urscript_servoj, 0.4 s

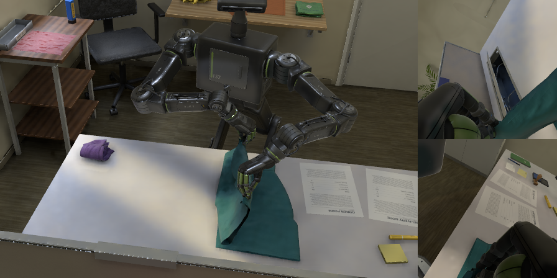R joints 69 7 -83 113 84 -65 0, 211 134 883, -21 -5 -98, -26 97 0, 0, tips 14 37 125, 21 50 126, 4 51 126, -13 47 122, -28 49 109. L joints 79 57 -69 85 93 -55 -50, 608 294 978, 41 12 -90, -42 90 -7, 0, tips 14 -45 124, 23 -55 127, 4 -45 124, -13 -47 122, -28 -49 109. Torso joints 373. Base. Camera 1703 622 2027, -74 -32 -60, -42 91 4
servoj([1.1965, 0.1267, -1.4517, 1.9755, 1.4679, -1.1299, 0.0016]) # right
rq_move(255) # right
set_thumb([0.014, 0.037, 0.125]) # right
set_index([0.021, 0.050, 0.126]) # right
set_middle([0.004, 0.051, 0.126]) # right
set_ring([-0.013, 0.047, 0.122]) # right
set_little([-0.028, 0.049, 0.109]) # right
servoj([1.3704, 0.9973, -1.1980, 1.4785, 1.6254, -0.9531, -0.8659]) # left
rq_move(255) # left
set_thumb([0.014, -0.045, 0.124]) # left
set_index([0.023, -0.055, 0.127]) # left
set_middle([0.004, -0.045, 0.124]) # left
set_ring([-0.013, -0.047, 0.122]) # left
set_little([-0.028, -0.049, 0.109]) # left
set_torso([0.373])
set_base([0.000, 0.000, 0.0000])

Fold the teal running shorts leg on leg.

servoj([1.1739, 0.0499, -1.4972, 1.9217, 1.3882, -1.1027, 0.0241]) # right
rq_move(254) # right
set_thumb([0.023, 0.089, 0.091]) # right
set_index([0.017, 0.021, 0.109]) # right
set_middle([0.005, 0.036, 0.117]) # right
set_ring([-0.013, 0.048, 0.122]) # right
set_little([-0.027, 0.050, 0.109]) # right
servoj([1.2725, 1.0828, -1.1611, 1.4572, 1.7136, -0.9107, -1.0205]) # left
set_thumb([0.023, -0.090, 0.092]) # left
set_index([0.018, -0.021, 0.109]) # left
set_middle([0.005, -0.036, 0.117]) # left
set_base([0.000, 0.000, 0.0001])
